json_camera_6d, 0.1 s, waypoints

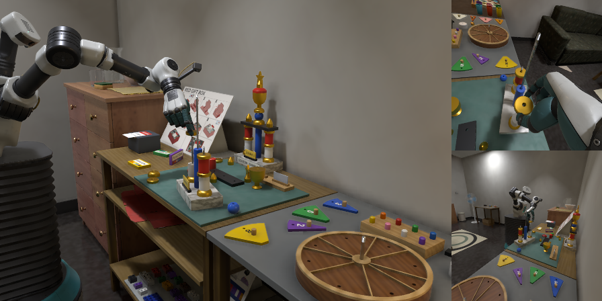R -109 -65 1275, 38 89 25, 0 27 -96, 20, tips 15 24 124, 16 74 125, 6 45 63, -10 42 56, -22 42 51. Base. Camera 1210, 0 -96 -27
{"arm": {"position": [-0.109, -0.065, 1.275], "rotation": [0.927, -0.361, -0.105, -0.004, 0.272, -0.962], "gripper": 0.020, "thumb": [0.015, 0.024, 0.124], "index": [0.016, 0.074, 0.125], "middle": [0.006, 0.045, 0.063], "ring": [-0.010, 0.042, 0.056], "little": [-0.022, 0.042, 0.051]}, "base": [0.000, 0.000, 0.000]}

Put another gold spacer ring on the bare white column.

{"arm": {"position": [-0.110, -0.051, 1.280], "rotation": [0.927, -0.362, -0.103, -0.001, 0.272, -0.962], "gripper": 0.005, "thumb": [0.016, 0.040, 0.120], "index": [0.017, 0.060, 0.122], "middle": [0.006, 0.045, 0.063], "ring": [-0.010, 0.041, 0.057], "little": [-0.021, 0.041, 0.052]}, "base": [0.000, 0.000, 0.000]}
